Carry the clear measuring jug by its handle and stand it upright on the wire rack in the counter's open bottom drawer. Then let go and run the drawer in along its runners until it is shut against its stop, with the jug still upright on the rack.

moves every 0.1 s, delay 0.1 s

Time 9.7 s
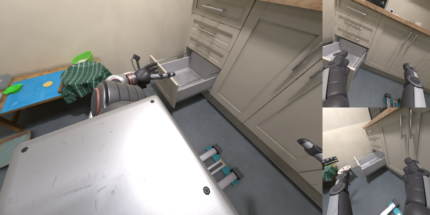C553 R606570267503513599598519495126t500425645i523574647m500574647r477574647e593623154 L504580365586507551551470419126t500576645i523426647m500426647r477426647e425631281 E563552

hold
E491497
E469489
E436478
E403466
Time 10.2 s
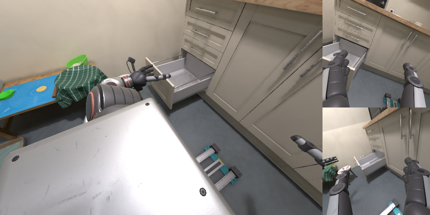C552 R603570275495513599598519502126t500425645i523574647m500574647r477574647e598624161 L494580365582507557557470423126t500576645i523426647m500426647r477426647e422632275 E559551

E377457
E363452
E361452
E373456
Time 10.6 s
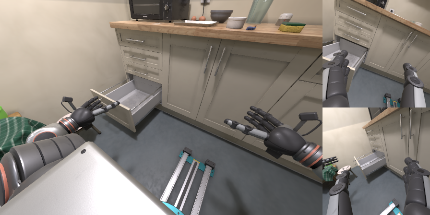C541 R566574318447513583584519551126t500425645i523574647m500574647r477574647e619627217 L427584342542507590587470462126t500576645i523426647m500426647r477426647e410636228 E529540

E398465
E432477
hold
hold
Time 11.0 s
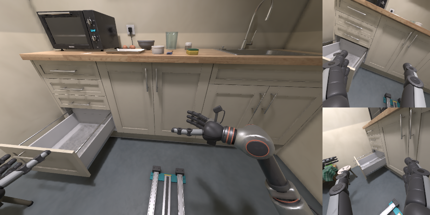C533 R523577337417513554555519581126t500425645i523574647m500574647r477574647e613631267 L387588301501507600595470501126t500576645i523426647m500426647r477426647e418639190 E505532

hold
hold
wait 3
R500499500 L500499500
R500497500e500497500 L500497500e500497500
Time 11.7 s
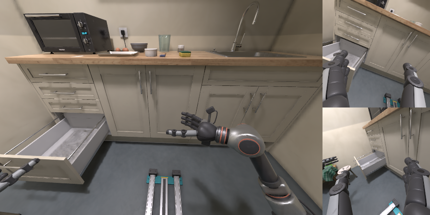C532 R520578337415513551553519583126t500425645i523574647m500574647r477574647e612631270 L385588297498507600595470504126t500576645i523426647m500426647r477426647e419639187 E503532

R500493500e500493500 L500494500e501493500
R500490500e500490499 L500490500e501489500
R500487500e500487499 L500487500e501487500
R500484500e500484499 L500484500e501484500
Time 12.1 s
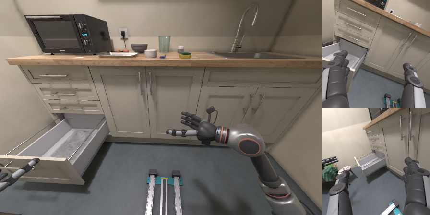C532 R520577337415513551553519583126t500425645i523574647m500574647r477574647e612631270 L385588297498507600595470504126t500576645i523426647m500426647r477426647e419639187 E503532

R500481500e500481500 L500481500e501481500
R500479500e500479501 L500478500e499479500
R500476500e500477503 L500476500e496478500
R500474500e500477504 L500475500e494478499
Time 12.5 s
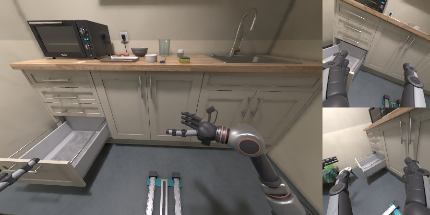C532 R520577337415513551553519583126t500425645i523574647m500574647r477574647e612631270 L385587297498507600595470504126t500576645i523426647m500426647r477426647e418639187 E503532

R500476500e500478503 L500476500e496478500
R500480500e500479500 L500479500e500479500
R500480500e500479500 L500479500e500479500
R500479500e500479500 L500479500e500480500
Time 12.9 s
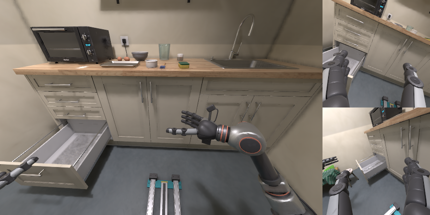C532 R520576337415513551553519583126t500425645i523574647m500574647r477574647e612630271 L385586297498507600595470504126t500576645i523426647m500426647r477426647e417639187 E503532

R500480500e500480499 L500481500e502480500
R500481500e500480499 L500481500e502480500
R500479500e500479500 L500479500e499480500
R500480500e500480500 L500479500e500480500
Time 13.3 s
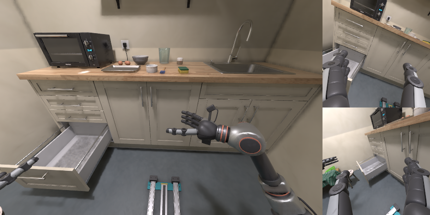C532 R520576337415513551553519583126t500425645i523574647m500574647r477574647e612630271 L384586297498507600595470504126t500576645i523426647m500426647r477426647e417639187 E503532

R500479500e500480500 L500479500e500480500
R500480500e500480500 L500480500e501480500
R500481500e500480499 L500481500e501480500
R500481500e500480499 L500481500e501480500
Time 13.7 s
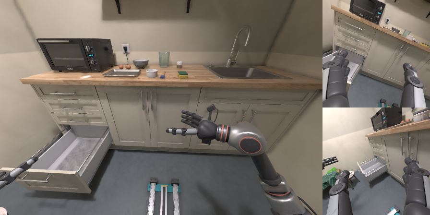C532 R520576337415513551553519583126t500425645i523574647m500574647r477574647e612630272 L384586297498507600595470504126t500576645i523426647m500426647r477426647e416639187 E503532

R500480500e500480499 L500480500e501480500
R500479500e500479500 L500479500e500479500
R500479500e500479500 L500479500e500479500
R500480500e500480499 L500480500e501480500
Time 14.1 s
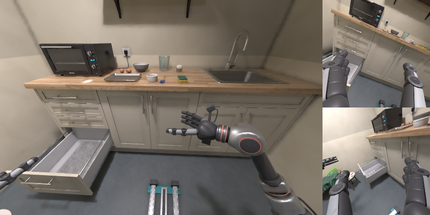C532 R520576337415513551553519583126t500425645i523574647m500574647r477574647e612630271 L384586297498507600595470504126t500576645i523426647m500426647r477426647e417639187 E503532

R500479500e500479500 L500479500e500480500
R500479500e500479500 L500479500e500480500
R500480500e500480499 L500480500e501480500
R500480500e500480500 L500480500e500480500
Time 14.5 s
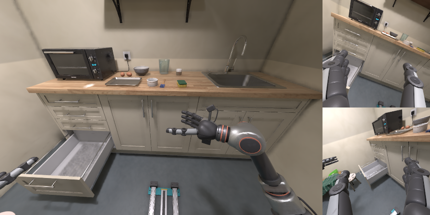C532 R520576337415513551553519583126t500425645i523574647m500574647r477574647e612630271 L384586297498507600595470504126t500576645i523426647m500426647r477426647e417639187 E503532

R500480500e500480500 L500480500e500480500
R500481500e500480499 L500481500e501480500
R500480500e500480500 L500480500e500480500
R500479500e500479501 L500479500e499480500
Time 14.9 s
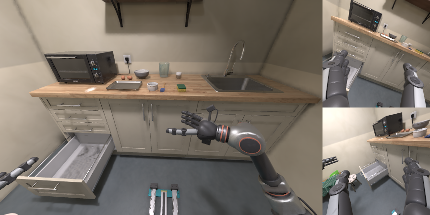C532 R520576337415513551553519583126t500425645i523574647m500574647r477574647e612630271 L384586297498507600595470504126t500576645i523426647m500426647r477426647e417639187 E503532

R500480500e500480500 L500480500e501480500
R500481500e500480499 L500481500e502480500
R500479500e500480500 L500479500e499480500
R500479500e500480501 L500479500e499480500
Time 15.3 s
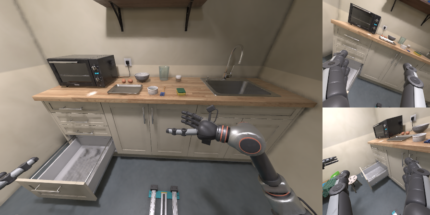C532 R520576337415513551553519583126t500425645i523574647m500574647r477574647e612630271 L384586297498507600595470504126t500576645i523426647m500426647r477426647e417639187 E503532

R500481500e500481499 L500481500e501480500
R500481500e500481499 L500481500e502480500
R500479500e500480500 L500480500e500480500
R500479500e500480500 L500480500e500480500
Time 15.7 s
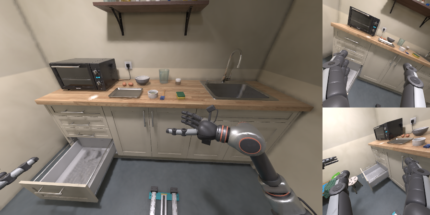C532 R520576337415513551553519583126t500425645i523574647m500574647r477574647e612630271 L384586297498507600595470504126t500576645i523426647m500426647r477426647e417639187 E503532

R500480500e500480500 L500480500e500480500
R500480500e500480500 L500480500e500480500
R500482500e500481499 L500481500e502481501
R500485500e500482496 L500484500e506482501
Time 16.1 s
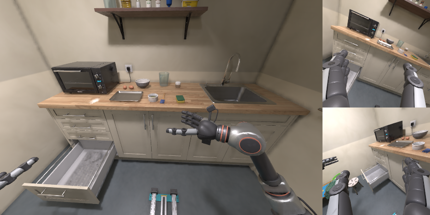C532 R520576337415513551553519583126t500425645i523574647m500574647r477574647e612630271 L384586297498507600595470504126t500576645i523426647m500426647r477426647e417639187 E503532

R500488500e500485495 L500487500e507484500
R500490500e500489497 L500491500e504488500
R500494500e500494500 L500494500e501494500
R500497500
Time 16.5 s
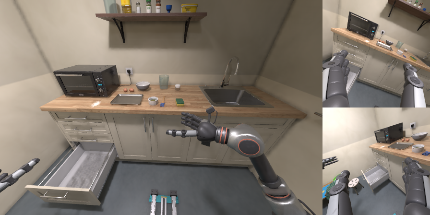C532 R520578337415513551553519583126t500425645i523574647m500574647r477574647e612631270 L384588297498507600595470504126t500576645i523426647m500426647r477426647e419639187 E503532

hold
hold
hold
B501500498
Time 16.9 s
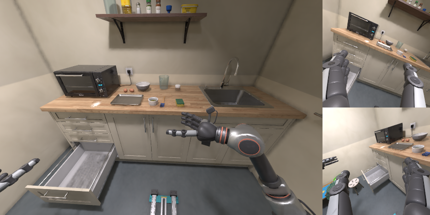C532 R520578337415513551553519583126t500425645i523574647m500574647r477574647e612631270 L384588297498507600595470504126t500576645i523426647m500426647r477426647e419639187 E503532

B503500493
B506500484
B511500475
B515500466
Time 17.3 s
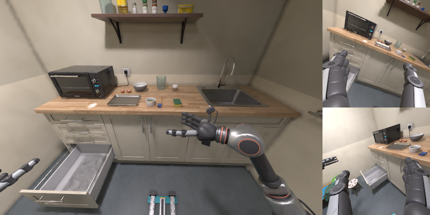C532 R520578337415513551553519583126t500425645i523574647m500574647r477574647e611631271 L385588297498507600595470504126t500576645i523426647m500426647r477426647e419639186 E503532

B518501458
B522502450
B525503443
B528504437
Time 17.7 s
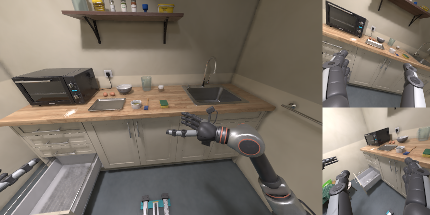C532 R520577337415513551553519583126t500425645i523574647m500574647r477574647e611631271 L385588297498507600595470504126t500576645i523426647m500426647r477426647e420639185 E503532

B531506432
B534508427
B535510423
B535514421
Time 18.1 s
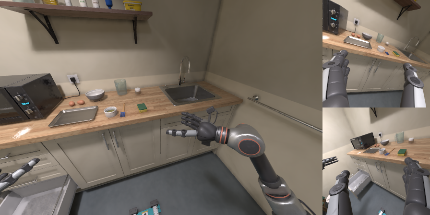C532 R520578337415513551553519583126t500425645i523574647m500574647r477574647e611631271 L385588297498507600595470504126t500576645i523426647m500426647r477426647e420639183 E503532

B535516420
B535517419
B534520419
B531522421
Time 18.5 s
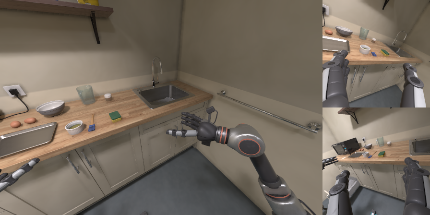C532 R520578337415513551553519583126t500425645i523574647m500574647r477574647e611631272 L385588297498507600595470504126t500576645i523426647m500426647r477426647e421639183 E503532

B529522424
B526522427
B522523431
B519522437
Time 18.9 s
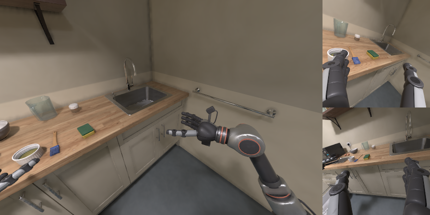C532 R520578337415513551553519583126t500425645i523574647m500574647r477574647e612631272 L384588297498507600595470504126t500576645i523426647m500426647r477426647e421639184 E503532

B517519443
B513517450
B510516457
B508513466
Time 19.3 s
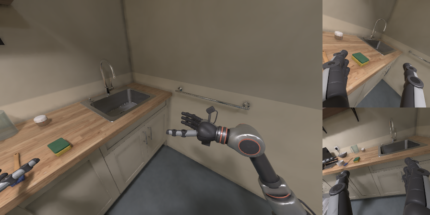C532 R520578337415513551553519583126t500425645i523574647m500574647r477574647e612631271 L384588297498507600595470504126t500576645i523426647m500426647r477426647e420639185 E503532

B505509474
B503506483
B502503492
hold
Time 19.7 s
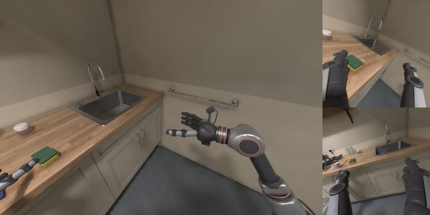C532 R520578337415513551553519583126t500425645i523574647m500574647r477574647e612631270 L384588297498507600595470504126t500576645i523426647m500426647r477426647e419639187 E503532

hold
hold
hold
hold
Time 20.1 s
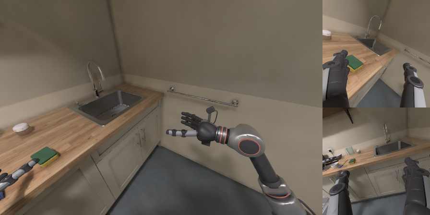C532 R520578337415513551553519583126t500425645i523574647m500574647r477574647e612631270 L384588297498507600595470504126t500576645i523426647m500426647r477426647e419639187 E503532

E504500
E521501
E551502
E585504
E614506
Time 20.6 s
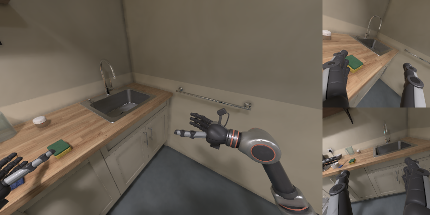C533 R533577334422513561563519576126t500425645i523574647m500574647r477574647e616631256 L394588311510507599595470492126t500576645i523426647m500426647r477426647e414639198 E510532

E632507
E637507
E628506
E605505
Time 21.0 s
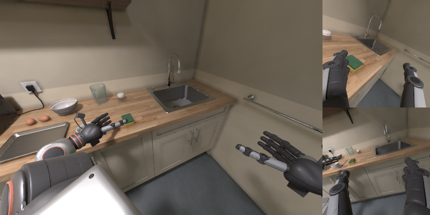C534 R585577300466513593593519531126t500425645i523574647m500574647r477574647e614630190 L455587355561507579577470443126t500576645i523426647m500426647r477426647e412639248 E542534

E572504
hold
hold
hold
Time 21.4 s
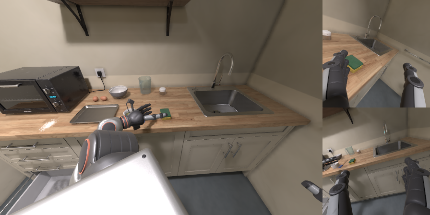C535 R603576271496513599598519501126t500425645i523574647m500574647r477574647e597630157 L496586363582507556556470423126t500576645i523426647m500426647r477426647e423638274 E560534

hold
hold
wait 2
L496500507500499501500t500494500i500506500m500506500r500506500
L491501515500498502500t500489500i500511500m500511500r500511500
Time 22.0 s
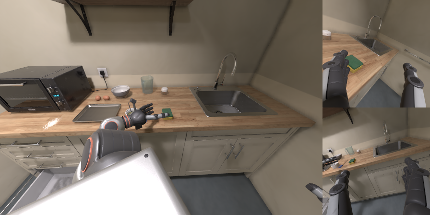C535 R604576270497513599598519500126t500425645i523574647m500574647r477574647e597630156 L497586363583507556555470422126t500576645i523426647m500426647r477426647e423638275 E560534

L484502526499497504500t500488500i500512500m500512500r500512500
L479503535498496505500t500490500i500511500m500511500r500511500
L475503541498494505500t500492500i500511500m500511500r500511500
L474503544498493506500t500494500i500511500m500511500r500511500
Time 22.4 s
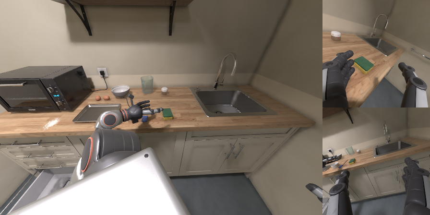C535 R604576270497513599598519500126t500425645i523574647m500574647r477574647e597630156 L490588376579513559560472425105t500563645i523440647m500440647r477440647e418635283 E560534

L474502546498493507500t500494500i500511500m500511500r500511500
L473502547498492507500t500494500i500511500m500511500r500511500
L474502547498491507500t500493499i500511500m500511500r500511500
L475502547497490507500t500492499i500511500m500511500r500511500
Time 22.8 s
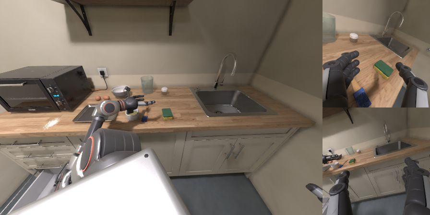C535 R604576270497513599598519500126t500425645i523574647m500574647r477574647e597630156 L478589396571523567570477433086t500557646i523453647m500453647r477453647e411629297 E560534

L475502547497489507500t500491500i500512500m500512500r500512500
L476502547496488507500t500490500i500512500m500512500r500512500
L478501548495487507500t500489500i500512500m500512500r500512500
L480500548495486508500t500490500i500505500m500505500r500505500
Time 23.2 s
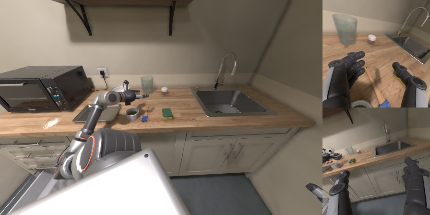C535 R604576270497513599598519500126t500425645i523574647m500574647r477574647e597630156 L468590417557533575582481446064t500547645i523466647m500466647r477466647e406620311 E560534

L483499545495484508500t500490500i500506500m500506500r500506500
L486498542494483507500t500488500
L490497537494482506500t500488500
L495496532494482506500t500496499i500503499m500503499r500503499
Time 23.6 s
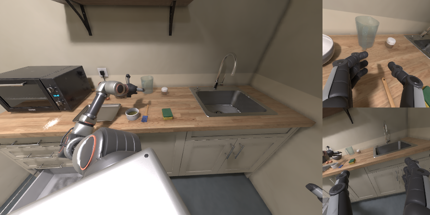C535 R604576270498513599598519500126t500425645i523574647m500574647r477574647e597630156 L460590437536545582593487467045t500536645i523473647m500473647r477473647e404609326 E560534

L499496526494482505500t500488497i500507498m500507498r500507498
L503496521494482504500t500496500i500500499m500500499r500500499
L507494516494482504500t500493499i500502500m500502500r500502500
L510494513494482503500t500500501i500497501m500497501r500497501
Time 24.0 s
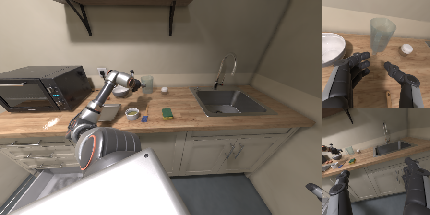C535 R604576270498513599598519500126t500425645i523574647m500574647r477574647e597630156 L460588448511554583599491493033t500527644i523477646m500477646r477477646e407599341 E560534

L512493510494482502500
L514493507494482502500
L515493506495482501500
L515493506495482501500i500499500m500499500r500499500
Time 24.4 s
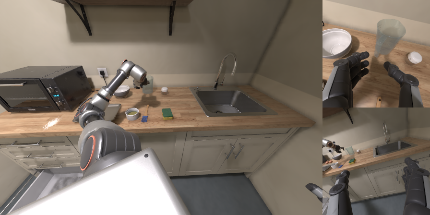C535 R604576270498513599598519500126t500425645i523574647m500574647r477574647e597630156 L465585452487561578598495521035t500527645i523475646m500475646r477475646e414586354 E560534

L514494506494482500500
L514494507494482500500
L513495508494483499500
L512496508495483499500
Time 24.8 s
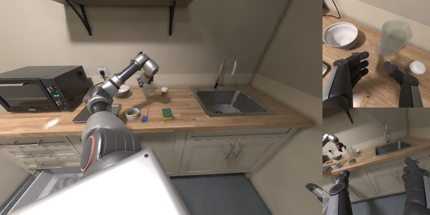C535 R604576270498513599598519500126t500425645i523574647m500574647r477574647e597630156 L471583454467567566588498547036t500527645i523474647m500474647r477474647e425570366 E560534

L510499509495484499500
L507502511496486498500
L501506511497490499500
L497508509498494499500
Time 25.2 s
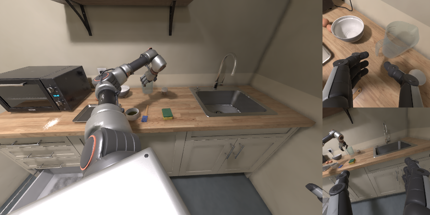C535 R604576270498513599598519500126t500425645i523574647m500574647r477574647e596630156 L474583458455572553575500566036t500527645i523474647m500474647r477474647e437554373 E560534

L497506505
hold
hold
hold
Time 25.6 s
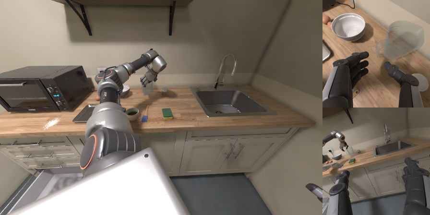C535 R604576270498513599598519500126t500425645i523574647m500574647r477574647e597630156 L473585460453573550573500568036t500527645i523474647m500474647r477474647e440552374 E560534

L497506504
L492513509
L487520515
L484525519
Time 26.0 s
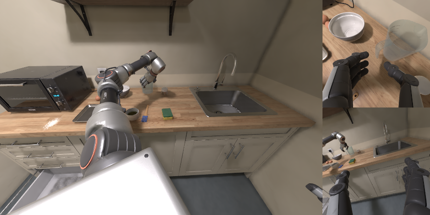C535 R604576270497513599598519500126t500425645i523574647m500574647r477574647e597630156 L471589463453573550573500568036t500527645i523474647m500474647r477474647e440552374 E560534

L483526519
L484524517501501500500
L488518513
L492512508
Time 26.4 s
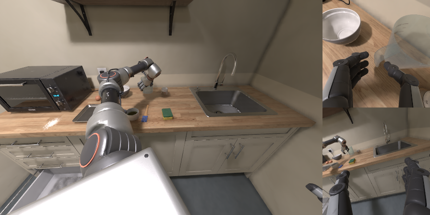C535 R604576270498513599598519500126t500425645i523574647m500574647r477574647e597630156 L464600471453573550573500568036t500527645i523474647m500474647r477474647e441553374 E560534

L496506504
hold
hold
hold
Lt500495500i500505500m500505500r500505500
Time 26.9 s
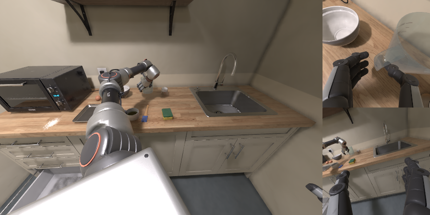C535 R604576270497513599598519500126t500425645i523574647m500574647r477574647e597630156 L462602472454572551574500568036t500527645i523474647m500474647r477474647e442553375 E560534

hold
Lt500495500i500505500m500505500r500505500
Lt500495500i500505500m500505500r500505500
Lt500495500i500505500m500505500r500505500
Lt500495500i500505500m500505500r500505500
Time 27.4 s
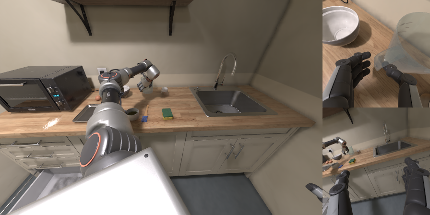C535 R604576270497513599598519500126t500425645i523574647m500574647r477574647e597630156 L462602472454572551574500568026t500522645i523479647m500479647r477479647e442553375 E560534

Lt500495500i500505500m500505500r500505500
Lt500495500i500505500m500505500r500505500
Lt500495500i500505500m500505500r500505500
Lt500495500i500505500m500505500r500505500
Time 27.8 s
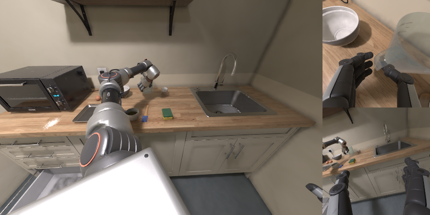C535 R604576270497513599598519500126t500425645i523574647m500574647r477574647e597630156 L462602472454572551574500568015t500517645i523485647m500485647r477485647e442553375 E560534

Lt500495500i500505500m500505500r500505500
Lt500501500i500505500m500501500r500505500
Lt500501500i500505500r500505500
Li500505500m500500499r500505500
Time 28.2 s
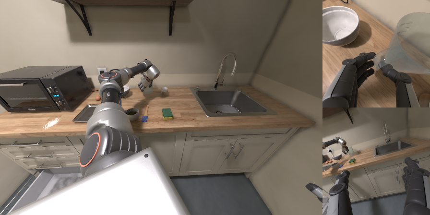C535 R604576270497513599598519500126t500425645i523574647m500574647r477574647e597630156 L462602472454572551574500568009t500514645i523490647m500487647r477490647e442553375 E560534

Lt500492497i500502499m500504498r500502499
Lt500481491i500507496m500511496r500507496
Lt500472485i500511494m500516494r500511494
Lt500475487m500517493
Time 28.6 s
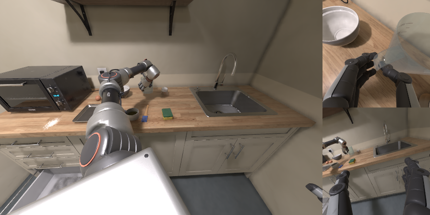C535 R604576270497513599598519500126t500425645i523574647m500574647r477574647e597630156 L462602472454573551574500568008t500513644i523495646m500487647r477495646e442553375 E560534

L501495500t500477487m500519492r500511494
L501488500t500476486m500521491r500514493
L500477500500500500500t500475485r500516492
L500465500i500507497m500522490
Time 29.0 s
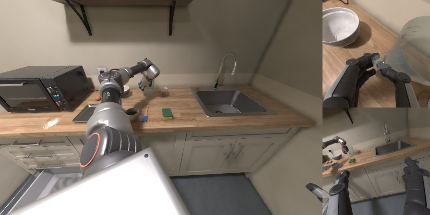C535 R604576270497513599598519500126t500425645i523574647m500574647r477574647e597630156 L463600472453573551574500568005t500510644i523499643m500487647r477494646e442553374 E560534

L501459493501503500500
L501459482501509500500
L501467472500513500500
L501479467500516500500
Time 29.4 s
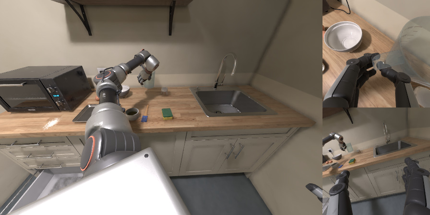C535 R604576270497513599598519500126t500425645i523574647m500574647r477574647e596630156 L463584469457573553578500563005t500510644i523500643m500488647r477494646e437554373 E560534

L502488465500518500500
L502494464500518500500
L502496463500517500500
L501498463500517500500i500505498e484535482
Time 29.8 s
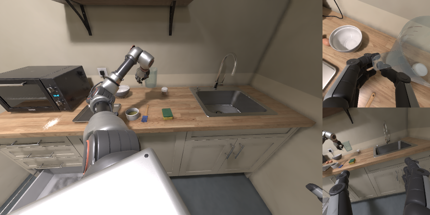C535 R604576270497513599598519500126t500425645i523574647m500574647r477574647e597630156 L464577454472573562591500541005t500510644i523500643m500488647r477494646e426573366 E560534

L501499465500517500500e482526481
L501500467500516500500e482518481
L501500473500513500500e486514484
L501501481499510500500
